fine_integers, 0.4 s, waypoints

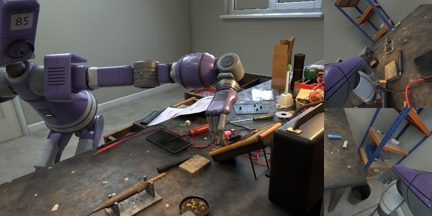R 521 15 104, 0 0 -100, 100 0 0, 96, tips 15 -12 123, 21 106 124, 4 106 125, -13 107 122. L 366 740 54, 28 6 -96, -89 38 -24, 0, tips 14 -37 123, 17 -55 125, 6 -44 66, -11 -81 119. Camera 1017 722 421, -91 -19 -37, -16 98 -9
52103,1537,10442,22196,22213,12,9600,1492,-1201,12307,2112,10564,12424,394,10633,12533,-1256,10667,12163,36577,73989,5360,-16044,23755,-1577,0,1356,-3745,12300,1661,-5509,12534,641,-4412,6620,-1148,-8076,11947

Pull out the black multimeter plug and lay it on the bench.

52117,1587,10461,22194,22212,7,9600,1492,-1200,12307,2112,10562,12425,393,10631,12533,-1256,10666,12164,36602,73866,5777,-15966,23416,-1153,0,1808,-6149,11247,2123,-2985,11295,637,-4402,6663,-1223,-7874,12123
